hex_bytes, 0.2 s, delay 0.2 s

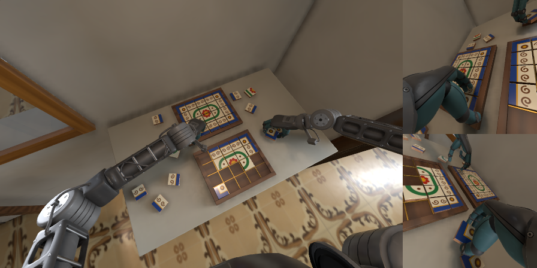R 333 673 291, 1 100 -4, -86 3 50, 46, tips 15 15 124, 23 77 125, 6 77 125, -10 42 57. L -15 670 276, -1 100 -4, -38 -4 -93, 58, tips 15 -10 124, 24 -83 126, 7 -83 125, -10 -40 66. Base. Head -19 67. Camera 732, 0 92 39, 100 0 0

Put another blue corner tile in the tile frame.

9427ED80B82A7EA646AB480080080080080080080080080080080080062C7997F681480D686637800800800800800800800800800800800800800800800800800
